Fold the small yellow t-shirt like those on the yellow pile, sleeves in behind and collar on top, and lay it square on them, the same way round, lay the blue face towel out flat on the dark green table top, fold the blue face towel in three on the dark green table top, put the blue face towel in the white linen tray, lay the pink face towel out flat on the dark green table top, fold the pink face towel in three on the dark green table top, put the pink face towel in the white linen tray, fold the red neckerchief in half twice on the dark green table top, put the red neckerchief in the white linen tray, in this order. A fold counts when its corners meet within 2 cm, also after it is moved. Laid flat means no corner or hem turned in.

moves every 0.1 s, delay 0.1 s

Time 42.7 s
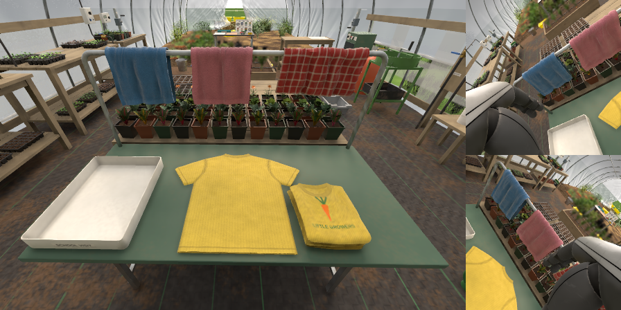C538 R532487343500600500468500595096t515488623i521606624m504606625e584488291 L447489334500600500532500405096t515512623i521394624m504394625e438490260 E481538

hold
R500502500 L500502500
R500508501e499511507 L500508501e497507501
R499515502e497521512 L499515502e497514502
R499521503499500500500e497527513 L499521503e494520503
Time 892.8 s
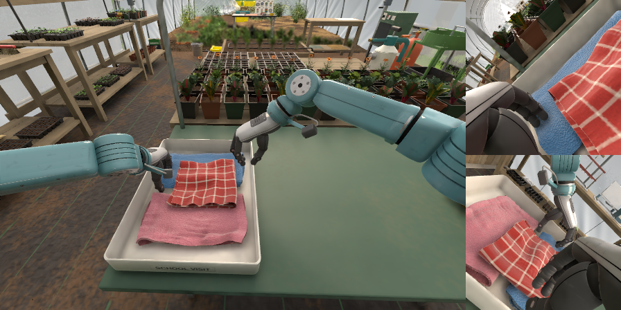C540 R513589348496600500400496503013t515533624i521561626m504561625e585545296 L453607348500600508500508400062t515492625i521415625m504414625e393548279 E500540

L500500503m500505500
L500501503t500496500i500505500m500505500e502496502
L500500504498500500500e503495503
L500499504497500500500t500496500m500502500
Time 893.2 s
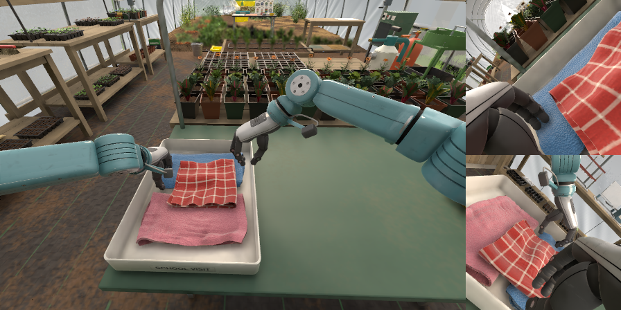C540 R514589348496600500400496503013t515533624i521561626m504561625e585545296 L453607349500600509500509400051t515487625i521421625m504420625e393548280 E500540

L500499503497500500500t501484498i500510499m500505499
L500499502497500500500t502475494i500516497m500509498
Lt501481496i500513498
Lt500493498m500506499
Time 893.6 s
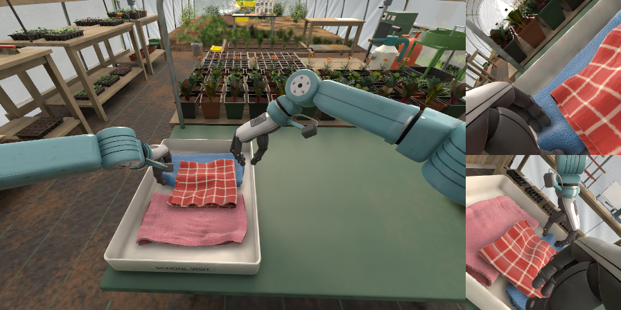C540 R514589348496600500400496503013t515533624i521561626m504561625e585545296 L453606351500600505500505400029t516472623i521431624m504426624e394547281 E500540

Lt499503502i500501501m500503501
Lt499505502i500500501
Lt499505502i500499501
Lm500502500
hold
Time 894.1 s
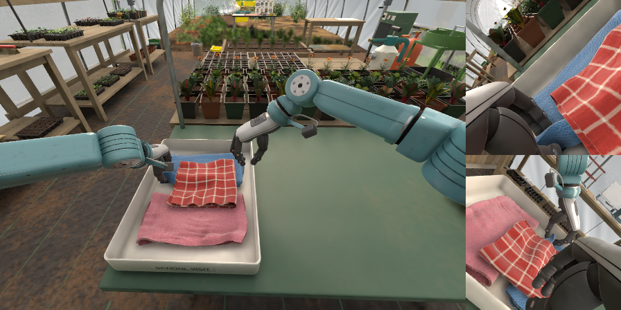C540 R513589348496600500400496503013t515533624i521561626m504561625e585545296 L453606351500600505500505400021t516470623i521435624m504432625e395547281 E500540

Lt500502501
hold
L499500503498499500500t500504501i500496501m500498501
L499499505496499500500t500509500i500491501m500492501
L500499505497500500500t500512500i500487501m500489501
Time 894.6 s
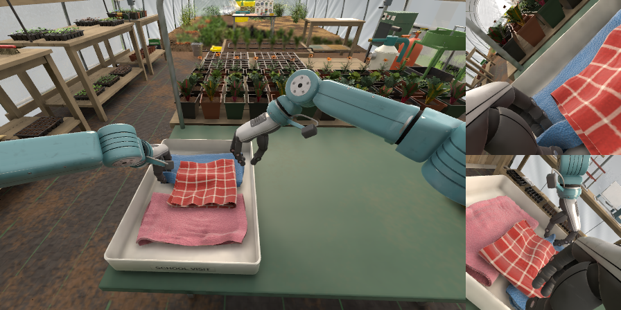C540 R513589348496600500400496503013t515533624i521561626m504561625e585545296 L453606351500600503501503400025t515473624i521434625m504432625e395547281 E500540

Li500489500m500490500
L500500500498500500500i500491500m500493500
L500500499497500500500m500496500
L500500498497500500500i500496500m500497500
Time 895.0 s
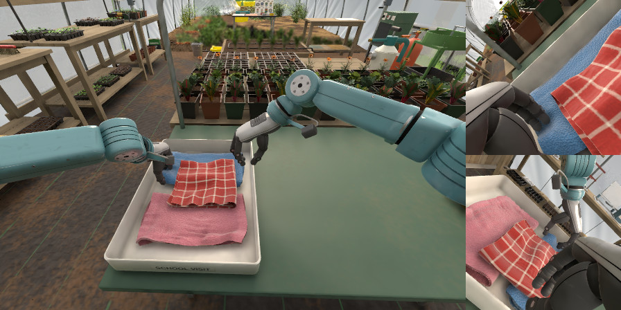C540 R514589348496600500400496503013t515533624i521561626m504561625e585545296 L453606352500600499500499400048t515484624i521421625m504421625e396546282 E500540

L500499498496500500500
L500499498495500500500m501500500
L500499498494500500500
L500499499495500500500i500501500m500502500
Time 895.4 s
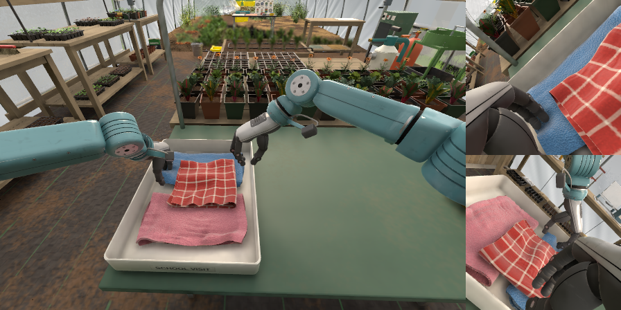C540 R513589348496600500400496503013t515533624i521561626m504561625e585545296 L453606351500600493500493400051t515484624i521419625m504418625e397545283 E500540

L500499500496500500500m500502500
L500499500496500500500i500502500m500503499
L500500500i500502500
Li500502500m500502500
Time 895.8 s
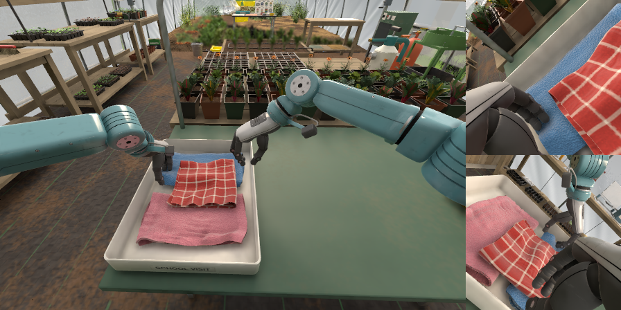C540 R513589348496600500400496503013t515533624i521561626m504561625e585545296 L453605350500599487500487401049t515485624i521420625m504421625e398544284 E500540

hold
L500500500
Li500501500
hold
L500501500502500501500m499501500
L500502500504500501500
L500502499504500500500m499500500
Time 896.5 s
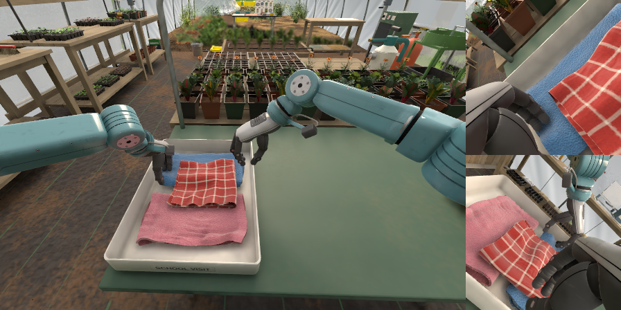C540 R513589348496600500400496503013t515533624i521561626m504561625e585545296 L453605350500599488500488401048t515485624i521422625m504422625e398545284 E500540

L500501499504500500500m500499500
hold
hold
hold
